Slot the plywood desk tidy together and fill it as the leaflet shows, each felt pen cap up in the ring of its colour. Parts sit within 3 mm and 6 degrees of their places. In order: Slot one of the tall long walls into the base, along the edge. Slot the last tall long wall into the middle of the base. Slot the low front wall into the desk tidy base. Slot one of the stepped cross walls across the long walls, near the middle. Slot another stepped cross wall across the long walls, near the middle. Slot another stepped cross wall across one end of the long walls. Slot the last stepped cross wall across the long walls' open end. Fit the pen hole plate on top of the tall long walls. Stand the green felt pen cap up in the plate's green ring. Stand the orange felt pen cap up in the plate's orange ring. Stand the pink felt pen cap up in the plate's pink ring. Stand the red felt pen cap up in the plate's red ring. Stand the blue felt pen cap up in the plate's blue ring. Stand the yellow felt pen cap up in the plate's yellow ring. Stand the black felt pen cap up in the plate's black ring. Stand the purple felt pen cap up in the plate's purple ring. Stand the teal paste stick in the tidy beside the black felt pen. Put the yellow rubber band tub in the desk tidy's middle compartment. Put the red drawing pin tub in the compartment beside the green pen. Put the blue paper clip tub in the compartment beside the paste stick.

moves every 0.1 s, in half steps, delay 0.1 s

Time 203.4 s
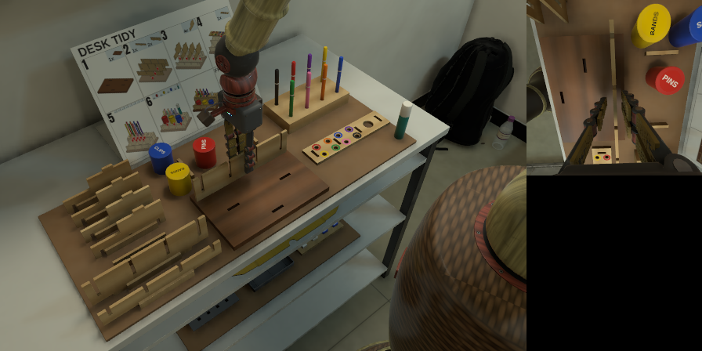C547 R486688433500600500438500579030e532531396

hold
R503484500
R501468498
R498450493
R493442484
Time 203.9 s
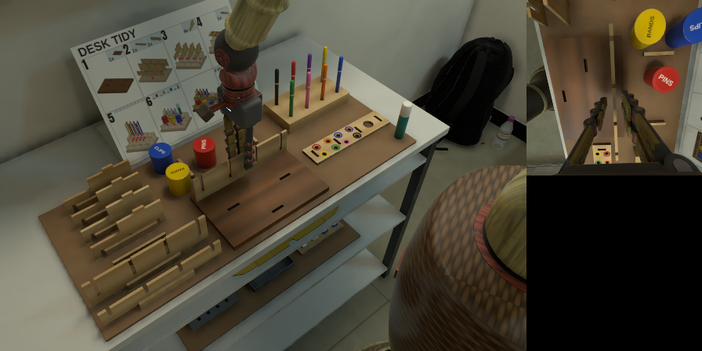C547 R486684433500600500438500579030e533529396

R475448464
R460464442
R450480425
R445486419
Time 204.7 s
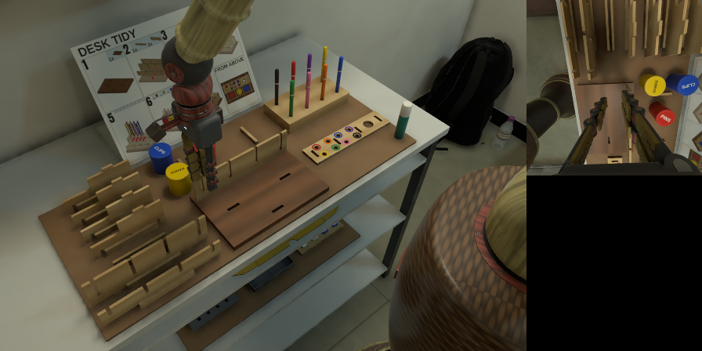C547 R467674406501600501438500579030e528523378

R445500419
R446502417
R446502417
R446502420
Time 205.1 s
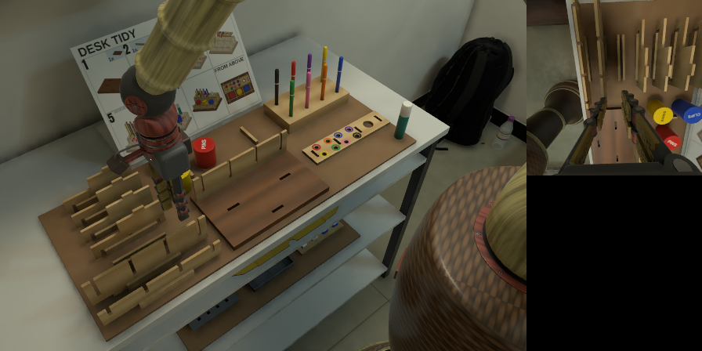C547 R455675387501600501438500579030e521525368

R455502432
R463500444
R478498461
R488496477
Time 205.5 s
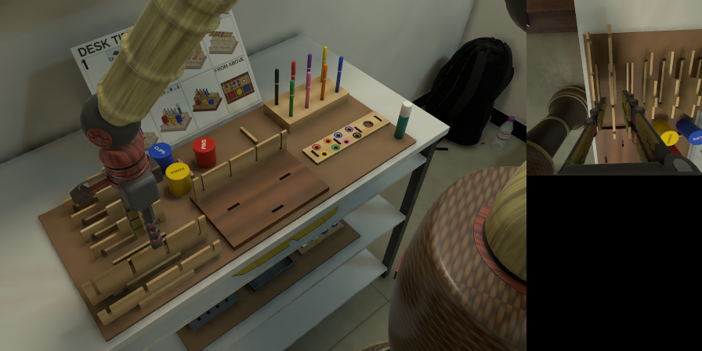C547 R445676373501600501438500579030e515529360

R496498489
hold
R502496501
hold
hold
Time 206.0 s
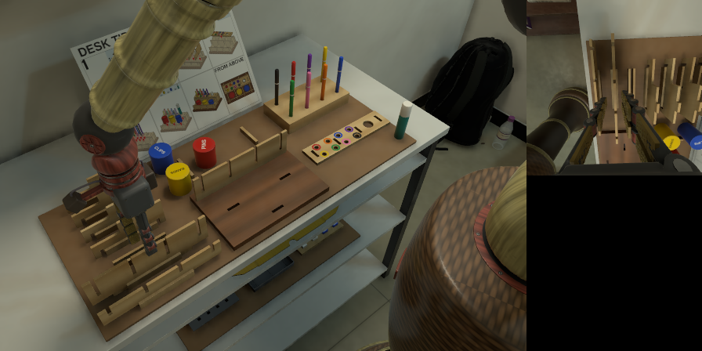C547 R443676371501600500438500579030e514529358

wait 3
R503496503
hold
hold
R504496501
hold
R503500500
R502512501
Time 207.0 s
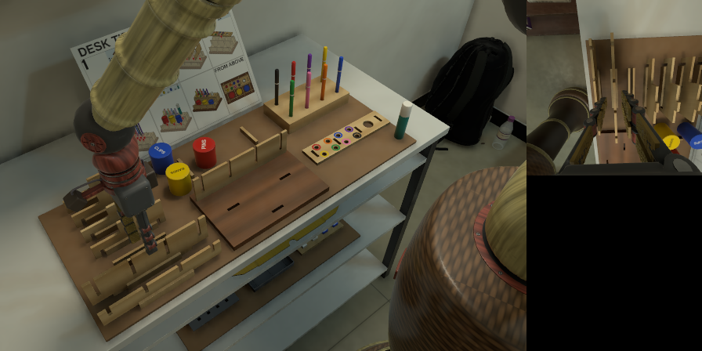C547 R444676372500600500438500579030e514529359

R502528501499500502500
R502542501
R502548501
R504540501
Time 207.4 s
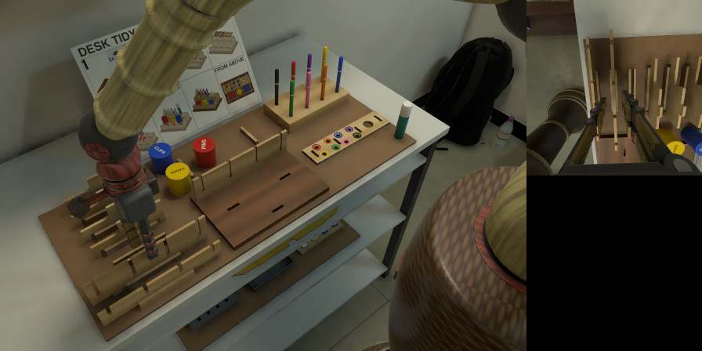C547 R443683372500600500438500579030e511535360

R503522500
R503506500
hold
hold
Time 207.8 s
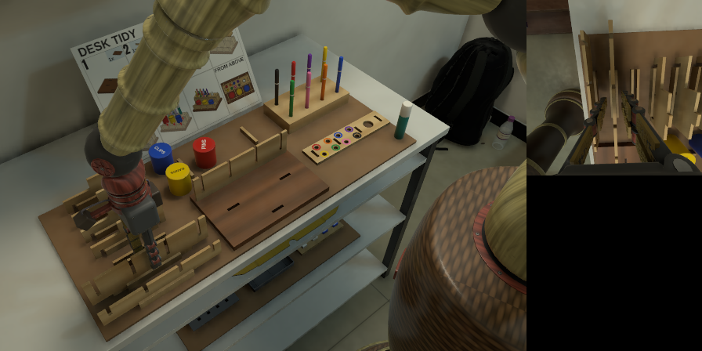C547 R443688372500600500438500579030e510538360

R502496501500500500470
hold
hold
hold
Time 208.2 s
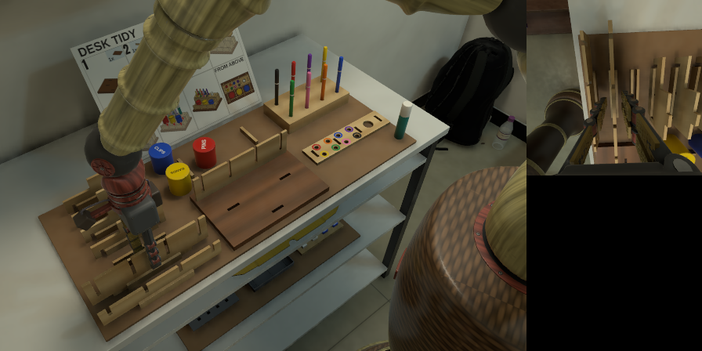C547 R443688372500600500438500579030e509538360

hold
hold
hold
hold
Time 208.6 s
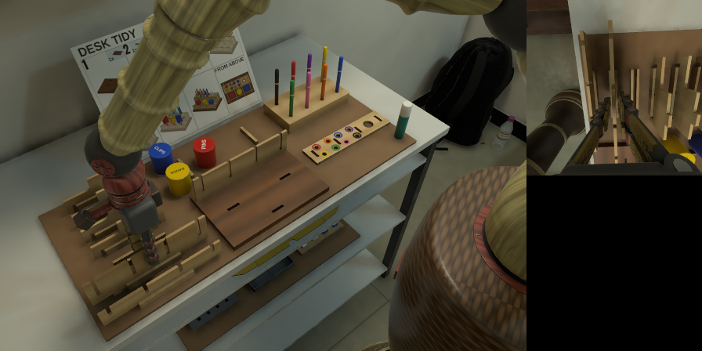C547 R443688372500600500438500579010e509538360

hold
hold
hold
hold
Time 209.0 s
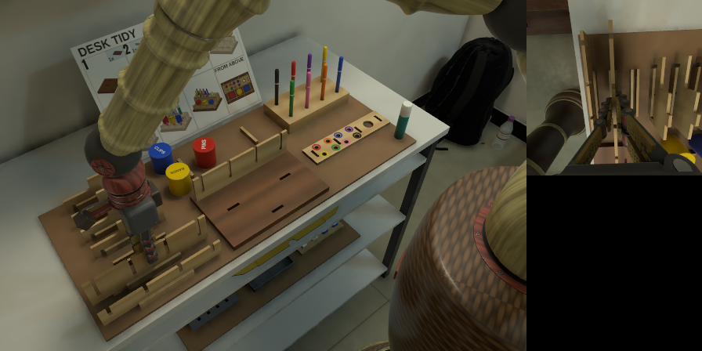C547 R443688372500600500438500579005e509538360

R503484500
R504468501
R506444502
R511432509
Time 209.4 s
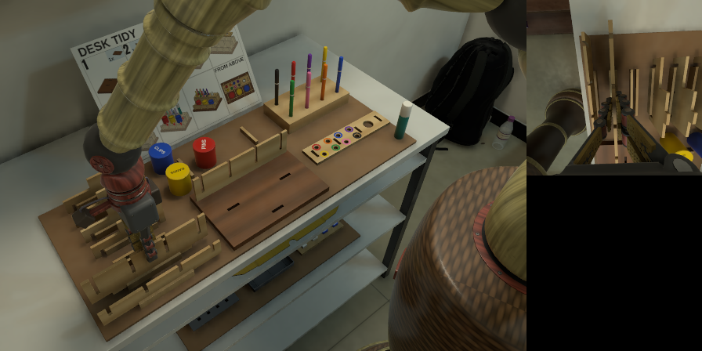C547 R443684372500600500438500579005e512533360

R524442522498500499500
R541464538496500499500
R558482555494500498500
R569490567493500496500
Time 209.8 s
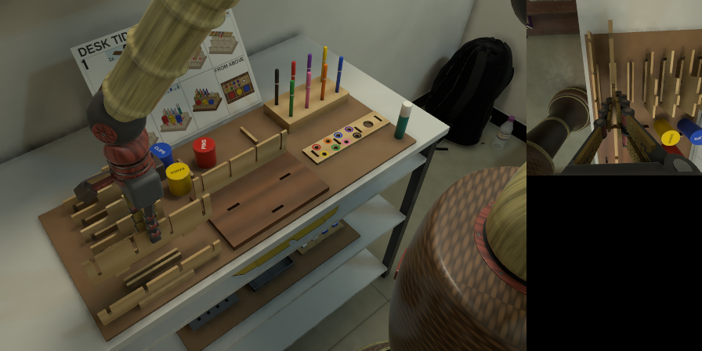C547 R448675376500600499438501579005e517527362

R576494572493500496500
R577494570494500498500
R577492570494500498500
R577494570495498496500
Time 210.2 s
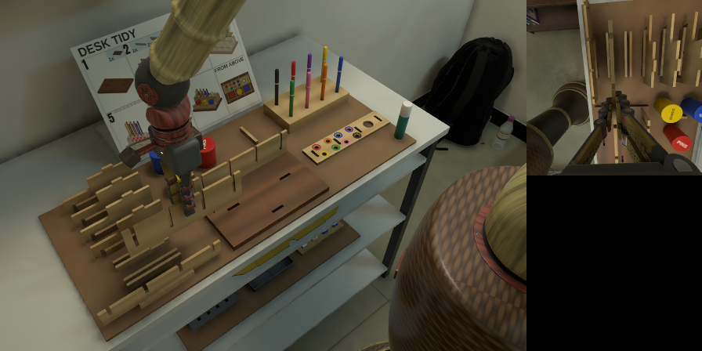C547 R463674391501600493438506578005e525523372

R576494572495498496500
R576494572495500496500
R576494572494500498500
R574494571494500498500
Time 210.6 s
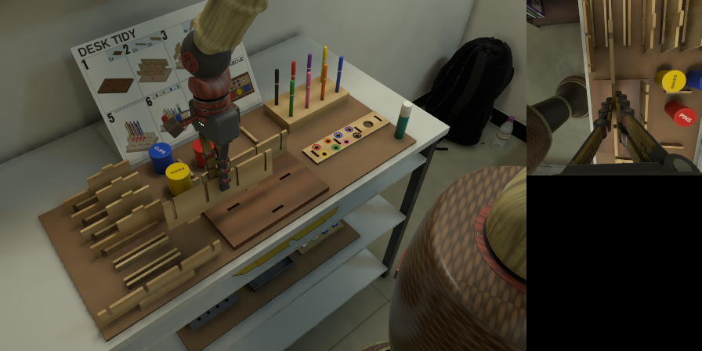C547 R479673406503599488438511578005e533521382

R566496562495500496500
R555496550495500496500
R537496533
R522496521
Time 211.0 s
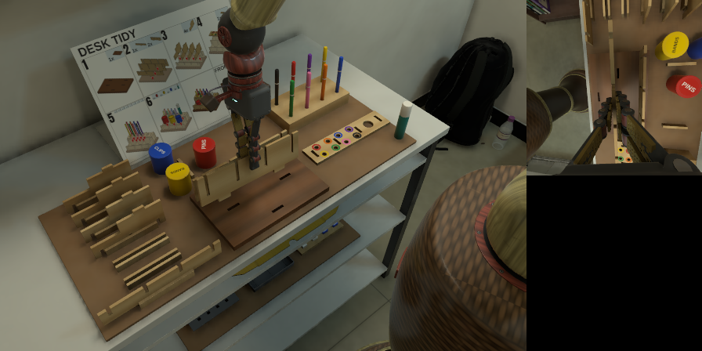C547 R493673420504599484438515577005e539520391

R511496506
hold
R501496498
hold
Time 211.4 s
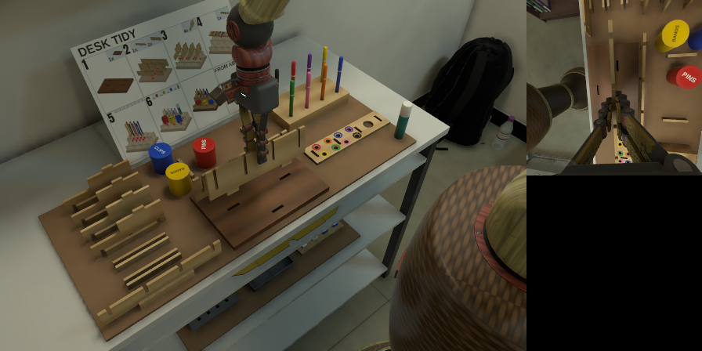C547 R496672422505599484438516577005e541520393

hold
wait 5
R500498497
hold
hold
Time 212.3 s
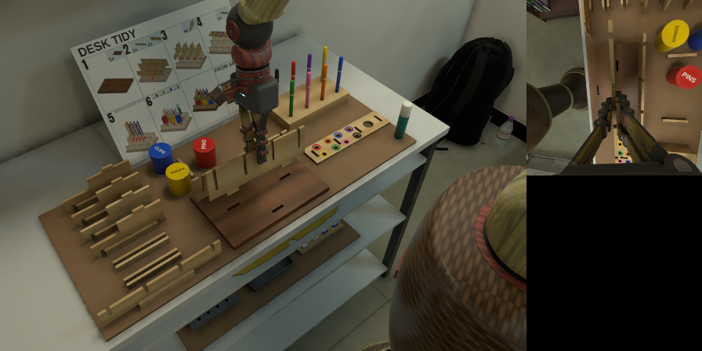C547 R495673422505599484438516577005e541520393

hold
R501522498
R500548497
R500550497
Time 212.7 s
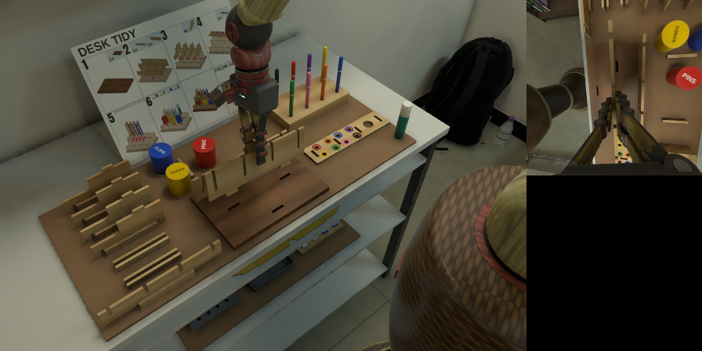C547 R495674422505599484438516577005e540522393

R498532499
R501516498
R503510500
R500502503500498500500
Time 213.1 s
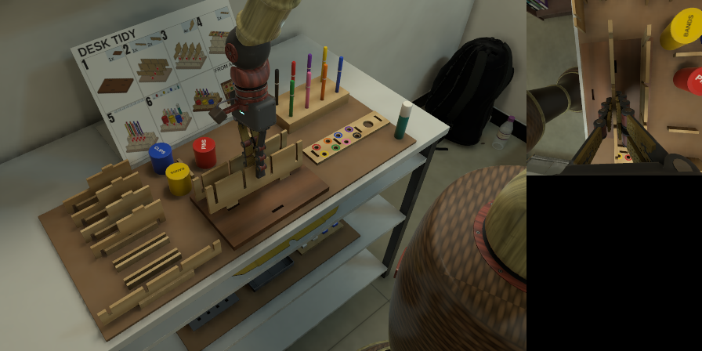C547 R495683422505598483438516577005e536527396

R499500504
R496500507
R499500507
R503500505
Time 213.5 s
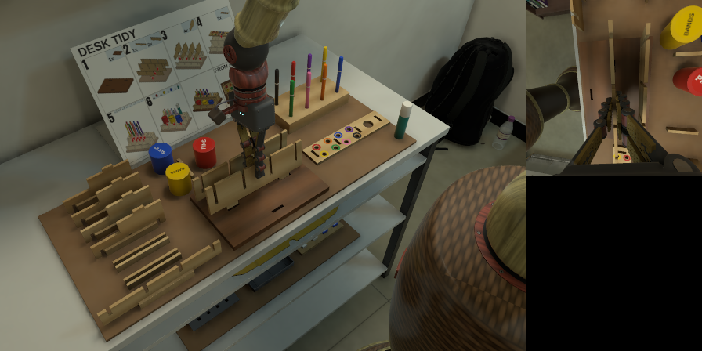C547 R494684423506598483438517577005e536529397

R507500504502496501500
R510502503
R509502502503498500500
R504504498504498498500
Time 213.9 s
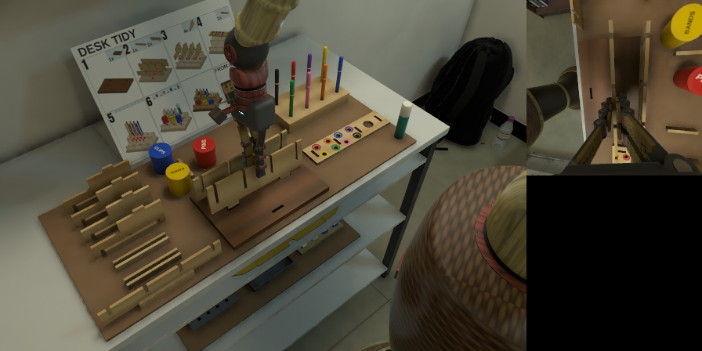C547 R495684423506598483437517576005e536529397

R498502493505498497500
R494502492504500495500
R494500492501502498500
R497500497503504500500
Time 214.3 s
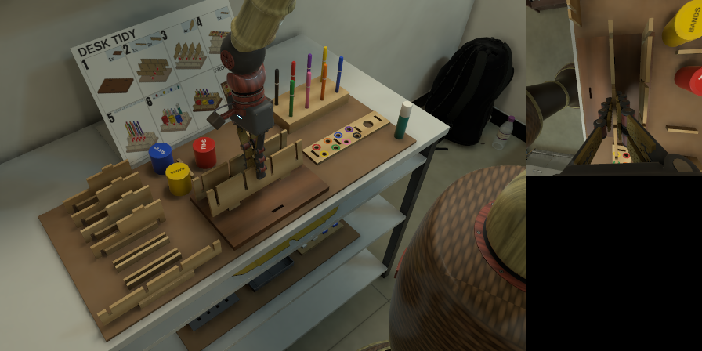C547 R495685423509599486438516576005e534529396

R497502500503508503500
R503502497509506505500
R506504492514500509500
R509504489515498513500
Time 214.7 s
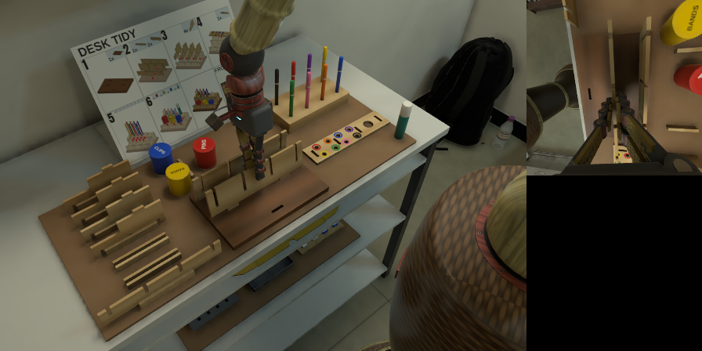C547 R495686422508599489439514578005e534529395

R510506488514498514500
R508502491
R502500494502500501500
hold
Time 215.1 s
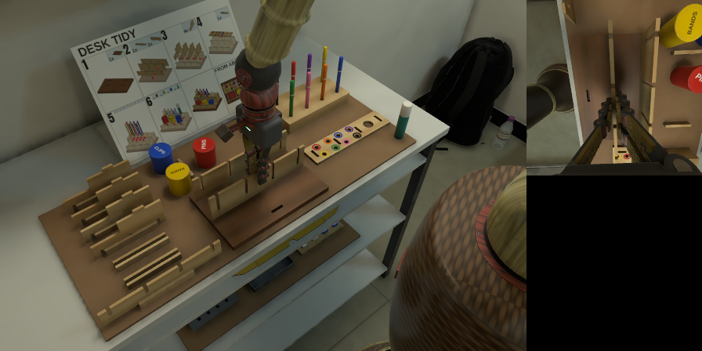C547 R496687421500600500438500579005e536526391

hold
R503500497500500500524
hold
hold
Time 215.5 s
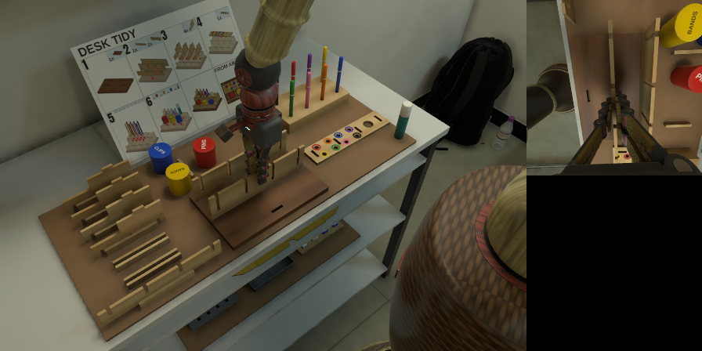C547 R496687421500600499438501579005e536526391

hold
hold
hold
hold
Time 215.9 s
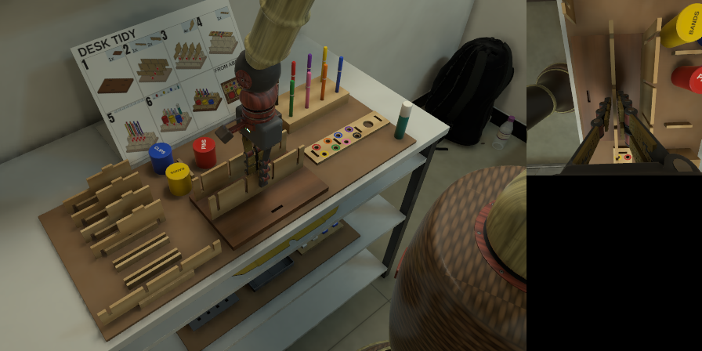C547 R496688420500600499438501579016e536526391

hold
hold
hold
hold
R503482500
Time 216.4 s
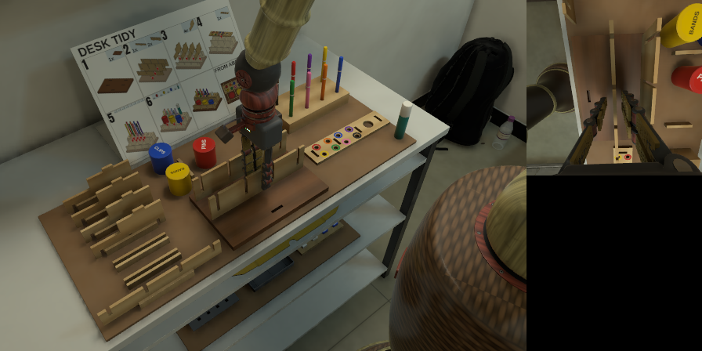C547 R496687420500600499438501579030e536526391

R500466497
R493448489
R483442476
R462450451
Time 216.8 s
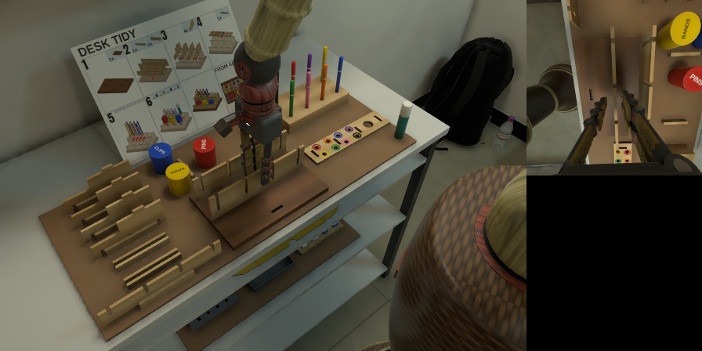C547 R495682419500600499438501579030e538522388

R446468427
R436484414
R431492410500500500500
R434498410
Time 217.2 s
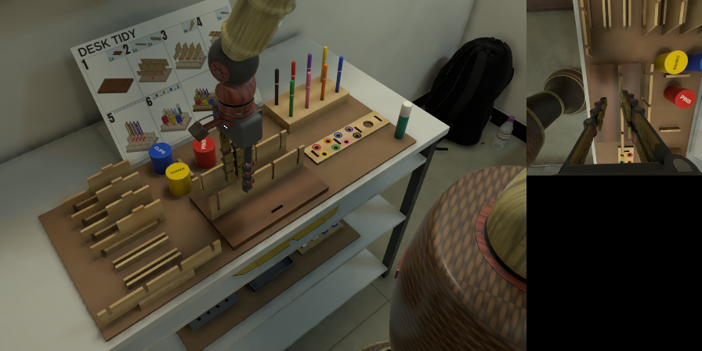C547 R485674406500600500438500579030e536518378

R436500411
R436506411
R434516413
R436524414
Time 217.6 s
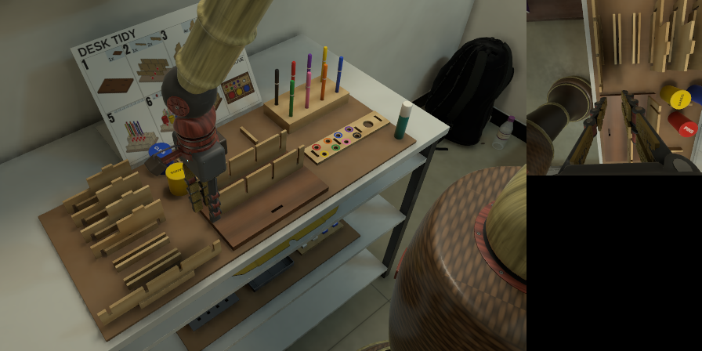C547 R470675386501600500438500579030e527520367

R439526417
R445524425
R454522436
R469514456
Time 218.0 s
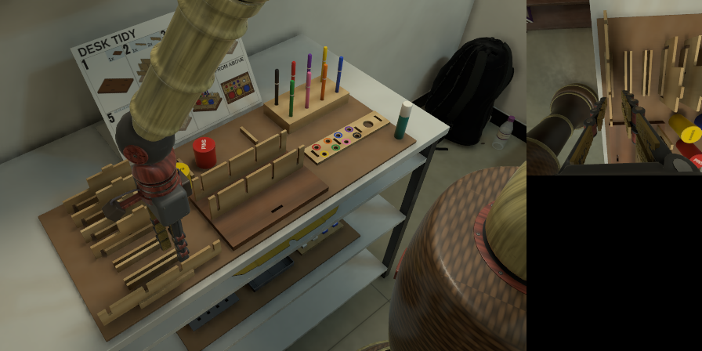C547 R456681369501600500438500579030e518527358

R483508473
R493500489
R500498497
hold
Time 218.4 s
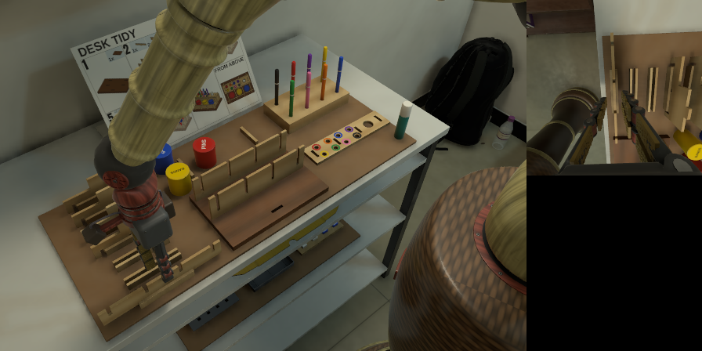C547 R451683362501600500438500579030e515530354

hold
hold
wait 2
R503496503
hold
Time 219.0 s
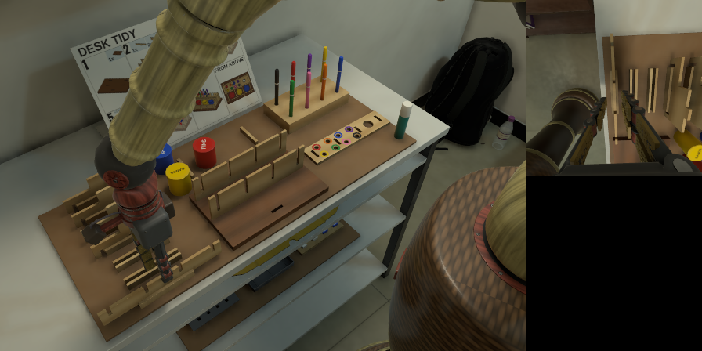C547 R451683362500600500438500579030e515530354

hold
hold
R503508503502500501500
R503520503
R504532501
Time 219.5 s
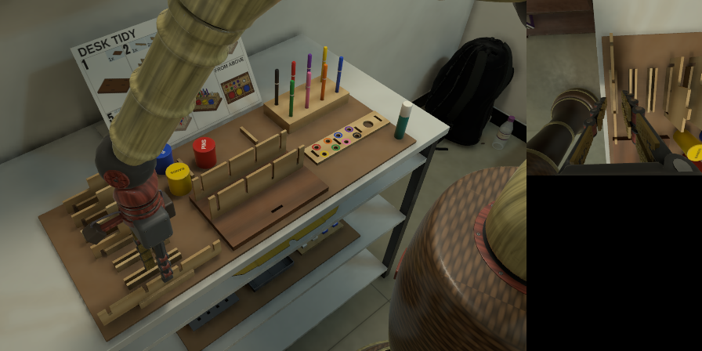C547 R451684362500600500438500579030e514531354

R502534501
R503528500
R502516501
hold
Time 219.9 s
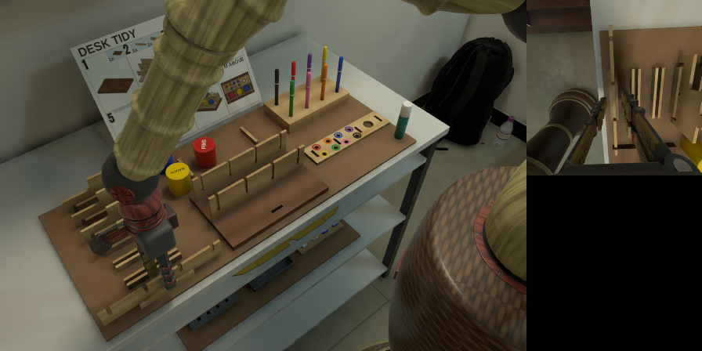C547 R451692362500600500438500579030e511536354

R504498501
R503496500500500500470
hold
hold
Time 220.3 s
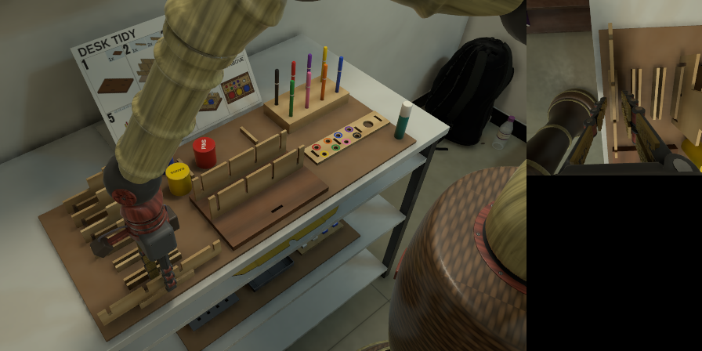C547 R451693362500600500438500579030e511537355

hold
hold
hold
hold
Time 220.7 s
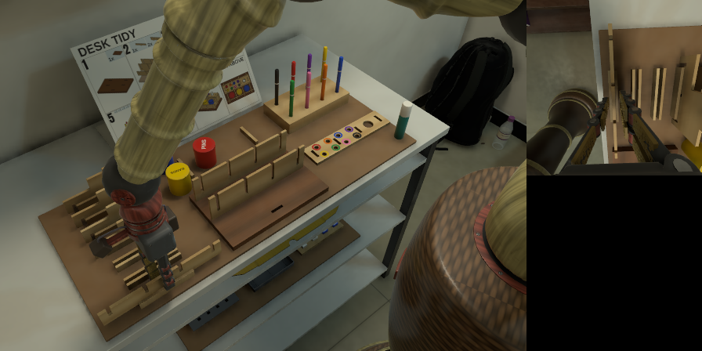C547 R451693362500600500438500579017e511537355

hold
hold
hold
hold
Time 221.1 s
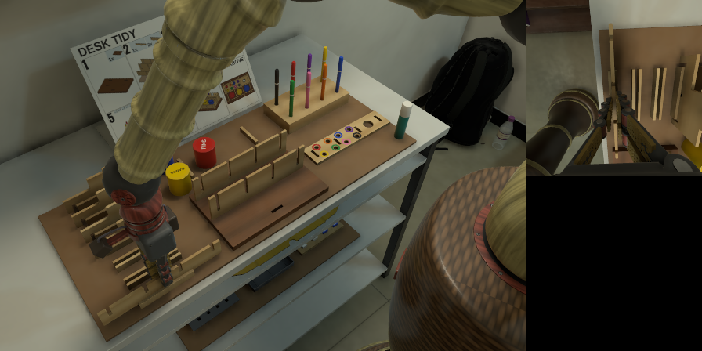C547 R451693362500600500438500579005e511537355

hold
R504484501
R504468501
R505446504
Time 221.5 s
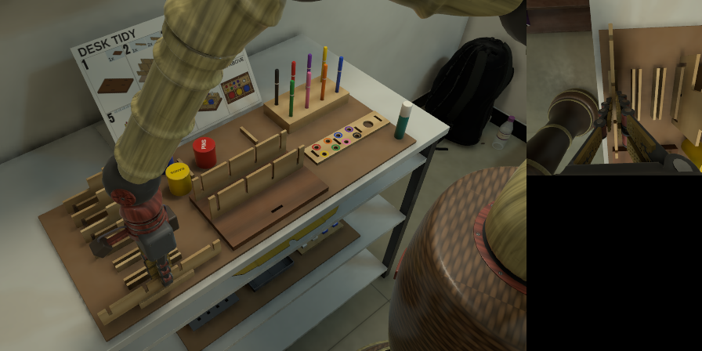C547 R451691362500600500438500579005e512535354

R509434508
R523444519498500499500
R540464533497500497500
R559484551494500498500
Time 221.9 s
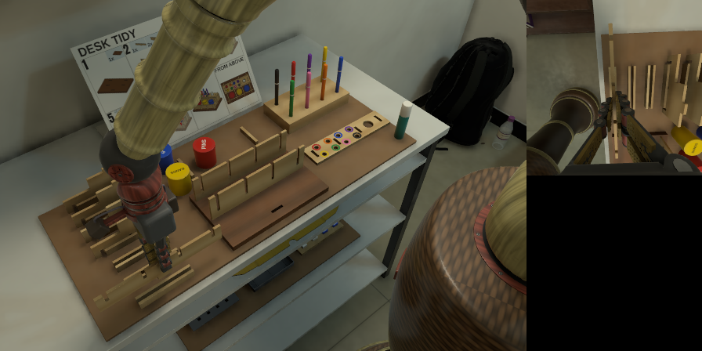C547 R453681364500600500438500579005e517528355

R572492561494500498500
R578496566494500498500
R579496567495500496500
R579496567495500496500
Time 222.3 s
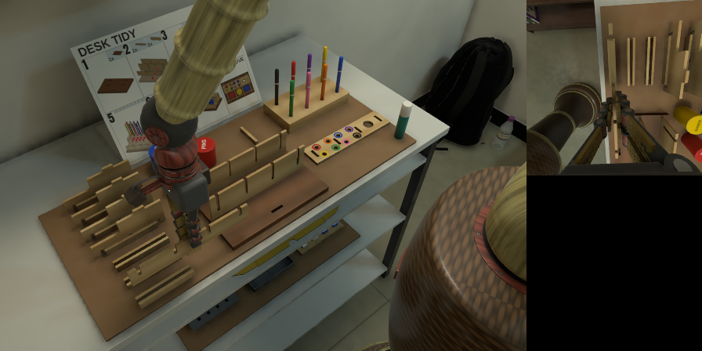C547 R467679376501600496438504579005e524523364

R579496564494500495500
R579498564494500495500
R578498566495500496500
R578496566495500496500
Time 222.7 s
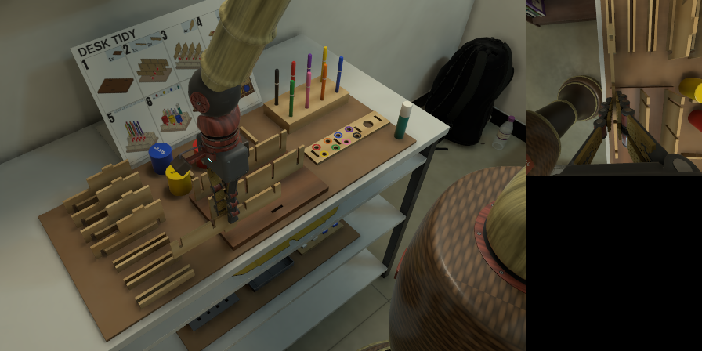C547 R484679390503599491438509578005e532520374

R576496565495500496500
R567496557
R556496546498500496500
R539498532
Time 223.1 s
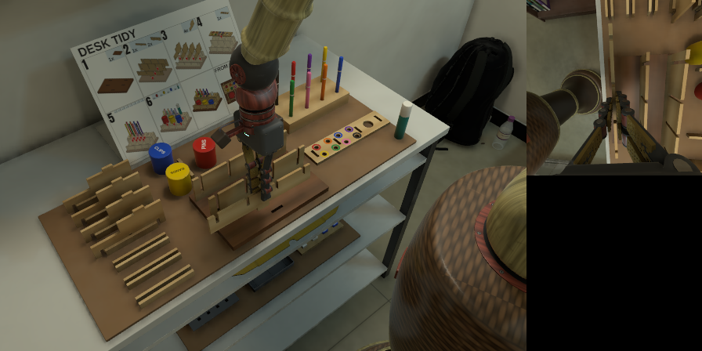C547 R499679404505599487439513578005e539519384

R523498519500500497500
hold
R504496501
hold
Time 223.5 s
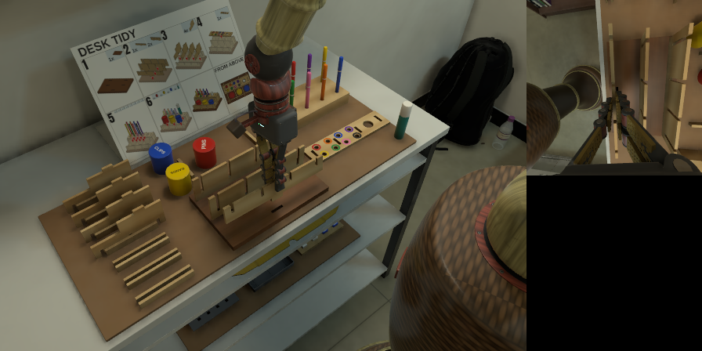C547 R505679409506599486439515578005e542519387

hold
hold
R500498500
hold
hold
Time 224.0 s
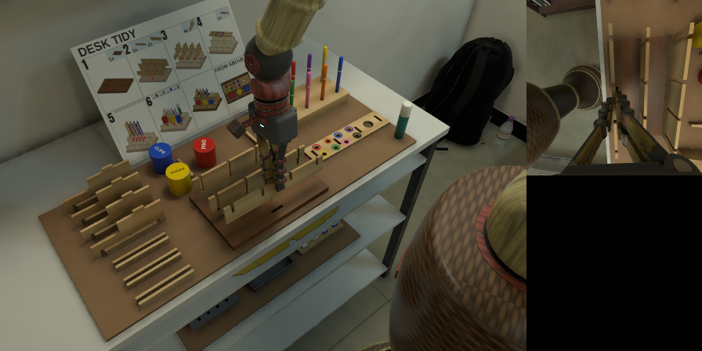C547 R505679409507599486439515578005e542519387

hold
R503522500497500500500
R501544498496500502500
R501546498
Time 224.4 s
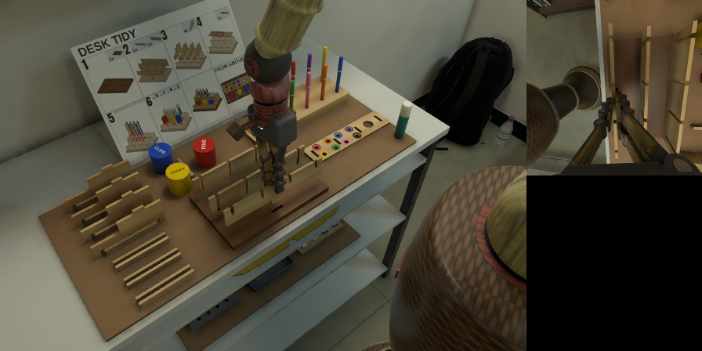C547 R505682409507599485439516577005e541520388

R503530500
R504518498
R503510500
R500504503
